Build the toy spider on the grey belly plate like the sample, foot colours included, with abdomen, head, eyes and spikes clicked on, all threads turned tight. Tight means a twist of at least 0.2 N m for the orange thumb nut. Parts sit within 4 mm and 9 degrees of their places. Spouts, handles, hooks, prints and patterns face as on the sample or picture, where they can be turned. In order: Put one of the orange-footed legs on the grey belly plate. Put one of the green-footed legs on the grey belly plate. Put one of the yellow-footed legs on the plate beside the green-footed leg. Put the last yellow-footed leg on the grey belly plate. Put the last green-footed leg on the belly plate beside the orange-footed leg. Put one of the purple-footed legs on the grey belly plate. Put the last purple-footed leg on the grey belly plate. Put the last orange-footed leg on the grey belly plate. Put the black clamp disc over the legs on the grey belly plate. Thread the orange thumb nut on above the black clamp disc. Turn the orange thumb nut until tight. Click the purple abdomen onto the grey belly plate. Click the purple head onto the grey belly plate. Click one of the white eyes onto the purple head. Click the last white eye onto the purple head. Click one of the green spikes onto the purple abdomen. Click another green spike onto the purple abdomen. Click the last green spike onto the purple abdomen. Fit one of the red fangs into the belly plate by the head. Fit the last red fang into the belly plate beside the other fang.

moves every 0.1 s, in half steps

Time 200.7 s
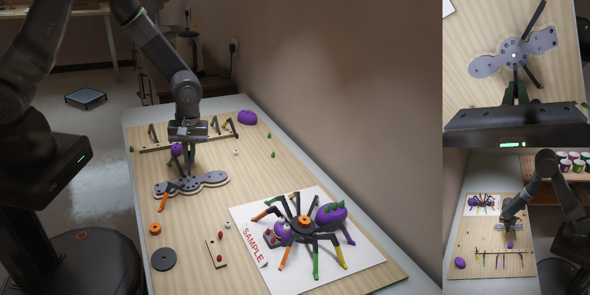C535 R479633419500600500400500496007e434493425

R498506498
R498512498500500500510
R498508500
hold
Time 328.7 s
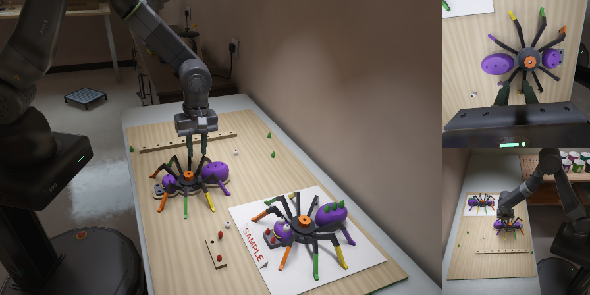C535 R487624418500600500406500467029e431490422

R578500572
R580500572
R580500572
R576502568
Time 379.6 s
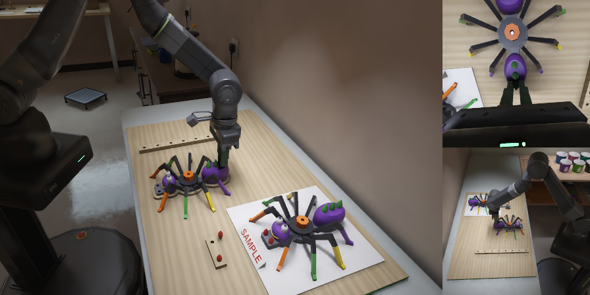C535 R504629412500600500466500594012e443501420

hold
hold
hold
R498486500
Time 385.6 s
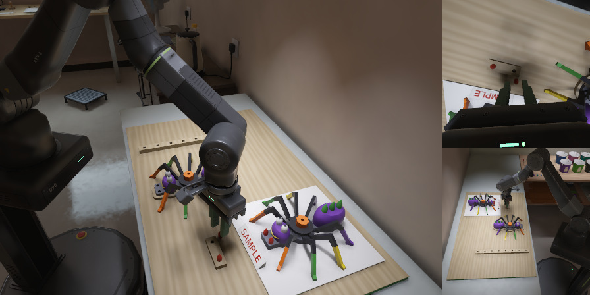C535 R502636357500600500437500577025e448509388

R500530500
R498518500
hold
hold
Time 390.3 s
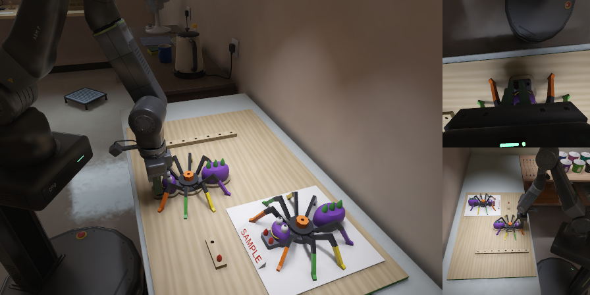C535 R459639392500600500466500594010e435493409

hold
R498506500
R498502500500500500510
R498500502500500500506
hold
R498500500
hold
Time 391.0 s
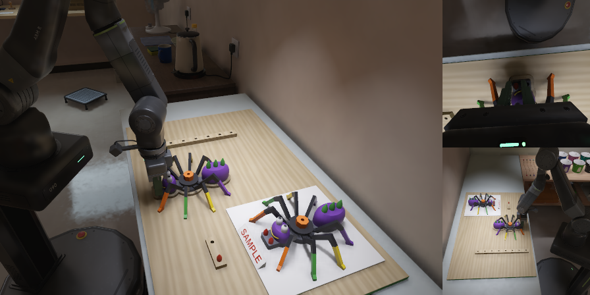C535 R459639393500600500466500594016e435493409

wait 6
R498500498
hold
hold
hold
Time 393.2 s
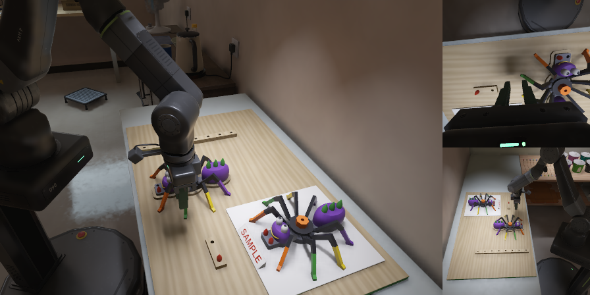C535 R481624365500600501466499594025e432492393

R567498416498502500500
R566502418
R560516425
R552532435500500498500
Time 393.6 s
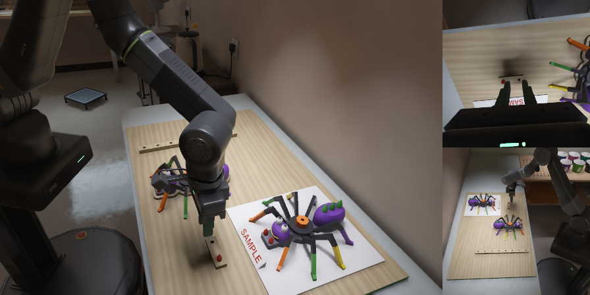C535 R496626347499600500467500594025e441502383

R536536456
R519530477
R508516492
hold
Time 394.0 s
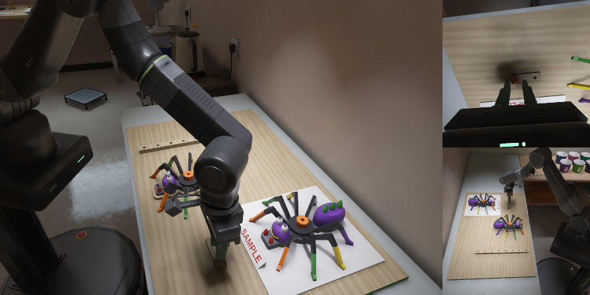C535 R501633340500600500467500594025e446510379

hold
hold
hold
hold
R498498502
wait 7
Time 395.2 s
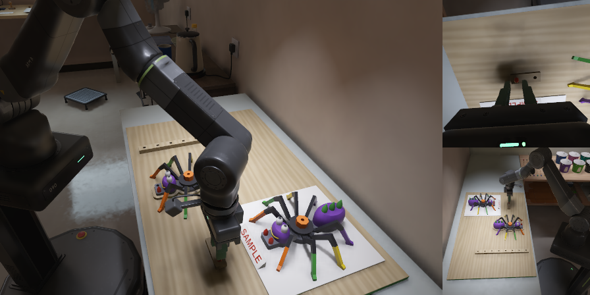C535 R501632340500600500467500594025e446510379

R500514502
R500530502
R500534502
R498530500
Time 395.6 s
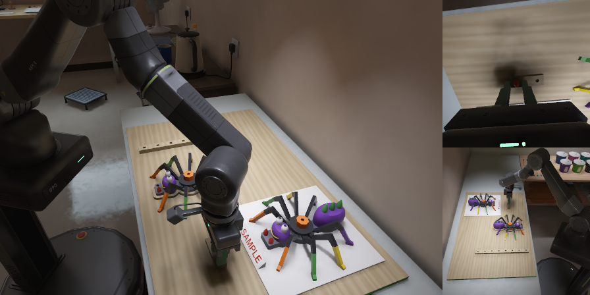C535 R502639340500600500467500594025e448513378

R498518500
hold
hold
R498498502500500500475
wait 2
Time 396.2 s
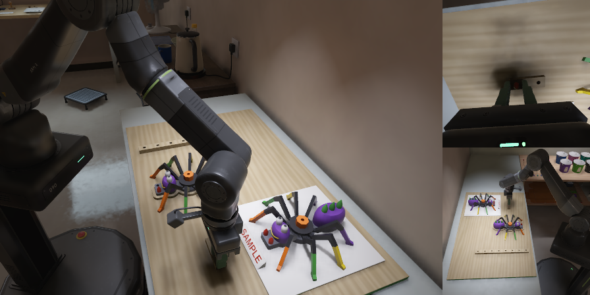C535 R502640340500600500467500594024e449515378

hold
hold
hold
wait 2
R498482502
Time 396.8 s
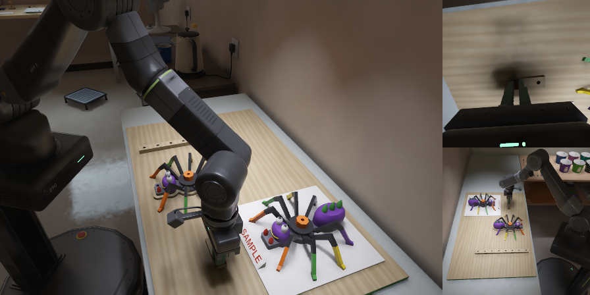C535 R502640340500600500467500594010e449515378

R494460504
R485432519
R472414536
R453426559
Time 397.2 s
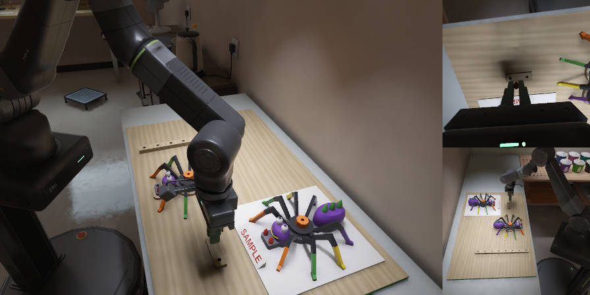C535 R497625346500600500467500594010e442504382

R440454577
R435478586
R435492588
R433500586
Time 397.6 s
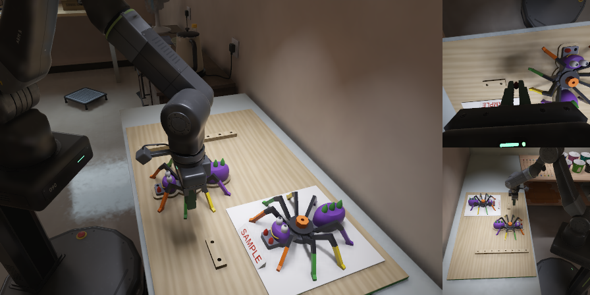C535 R483621365500600500467500594010e432492393

R433500586
R433498588
R433498588
R433500586
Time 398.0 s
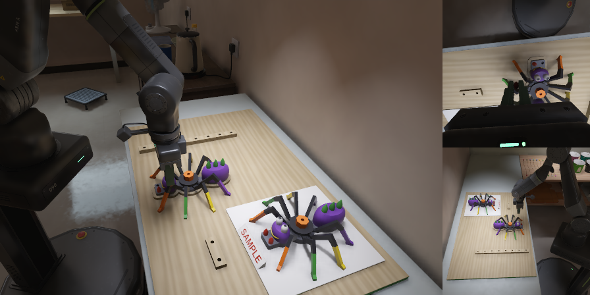C535 R468621384500600500467500594010e424485403

R434500582502498500500
R444506569
R457516554
R476540531
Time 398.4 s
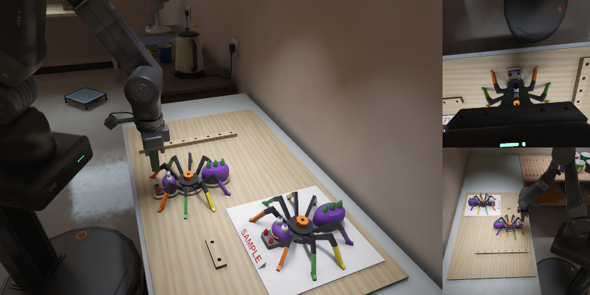C535 R457624398500600500466500594010e419481412

R491558513
R498554502
R498538500
R498518500
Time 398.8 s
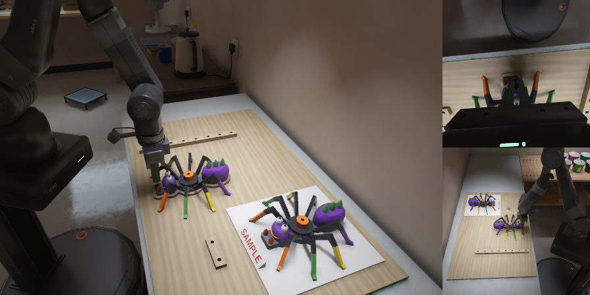C535 R457634399500600501466499594010e429488413

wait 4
R498500498
hold
hold
hold
R498502498
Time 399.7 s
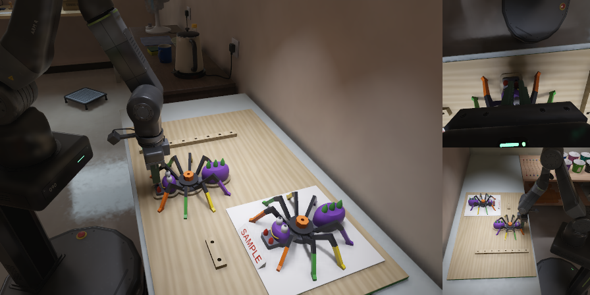C535 R457635399500600501466500594010e430489413

R500506498
R500508500
R498508500
R498508500
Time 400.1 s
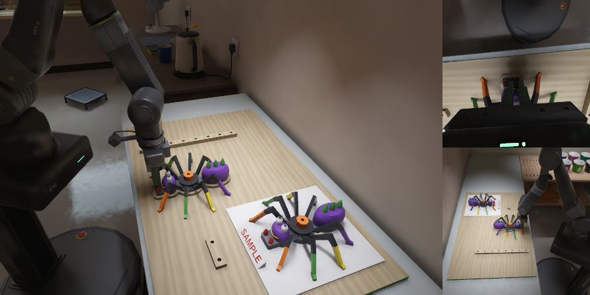C535 R457636399500600501466500594010e432490413

R498508500
hold
hold
hold
R498506500
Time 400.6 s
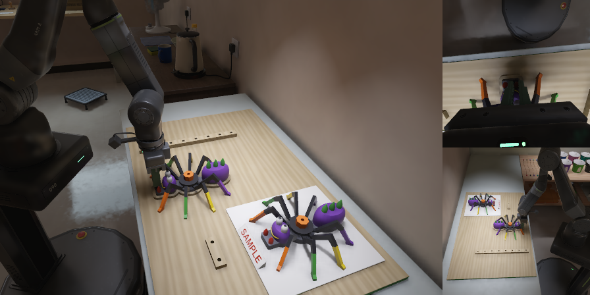C535 R457638399500600501466500594010e433491413

R498510500
R498512500
R498512500
R498510498
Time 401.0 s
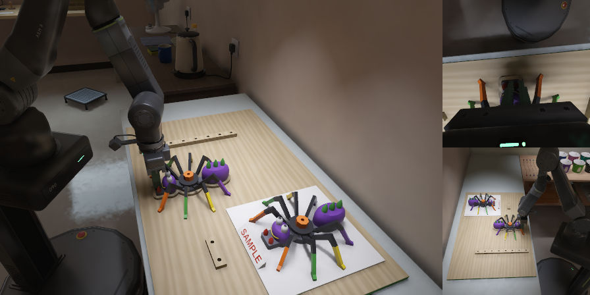C535 R457639399500600500466500594010e434492413

hold
hold
R498506498
R498502498500500500510
R498500498500500500506
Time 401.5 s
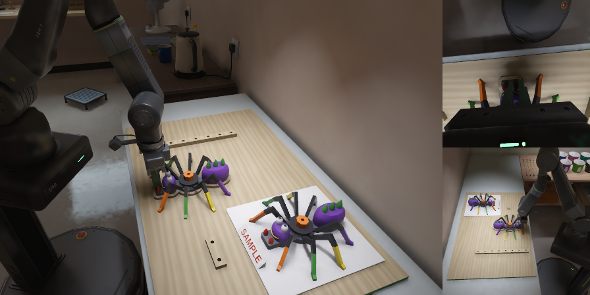C535 R457639399500600501466500594010e434492413

hold
hold
hold
hold
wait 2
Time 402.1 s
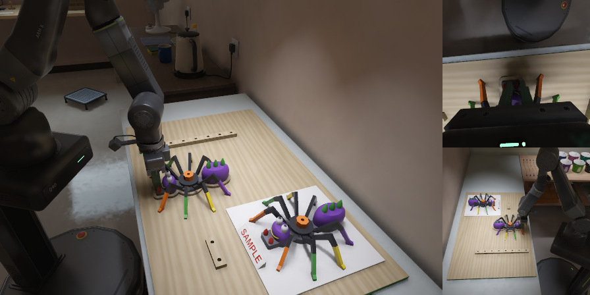C535 R457639398500600501466500594016e434492413

R498484500
R498464500
R500434500
R500410500500500500540
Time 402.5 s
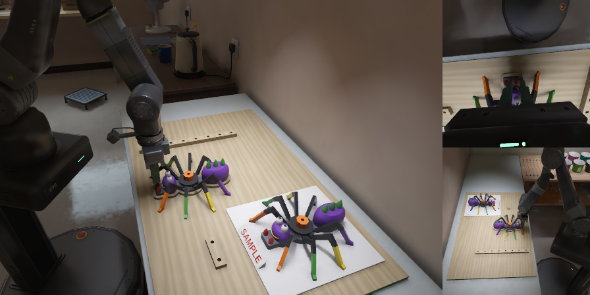C535 R457631398500600501466500594016e426486413

R506400504500500500540
R512400505500500500540
R523404509500500502540
R529410510500500502540
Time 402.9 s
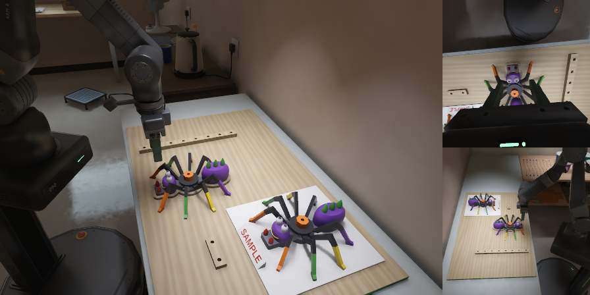C535 R460609400500600501466500594056e407476412

R525434509500500500540
R514458505500500500540
R506480502500500500540
R500496500500500500520
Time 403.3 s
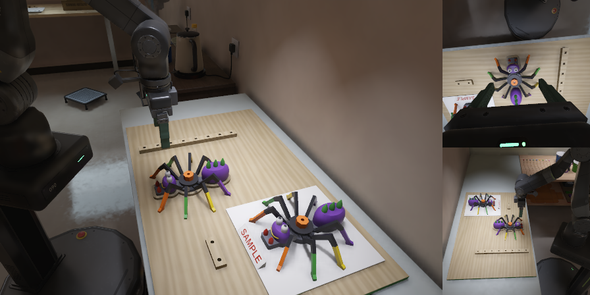C535 R464599401500600500466500594096e400473412

R500500500
hold
hold
R498500500
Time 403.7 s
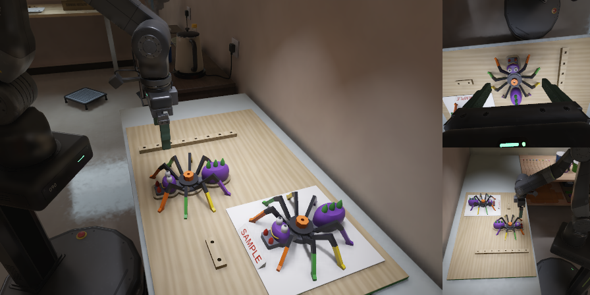C535 R464599401500600500466500594110e401473412

hold
hold
hold
hold
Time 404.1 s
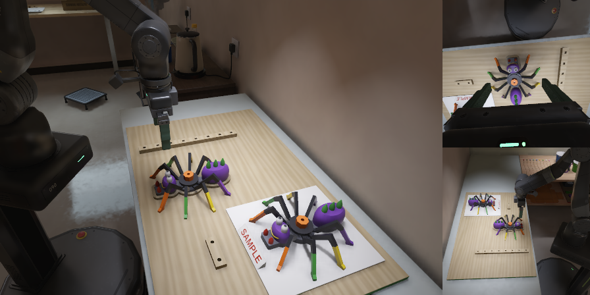C535 R464599401500600500466500594110e401473412

hold
hold
hold
hold
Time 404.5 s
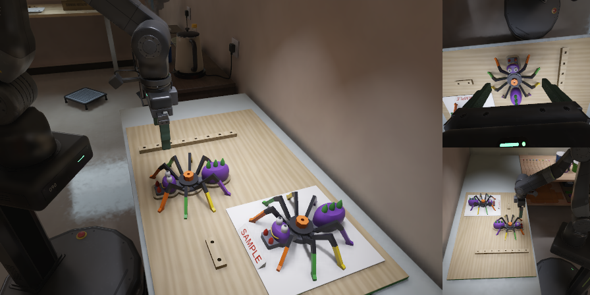C535 R464599401500600500466500594110e401473412

done
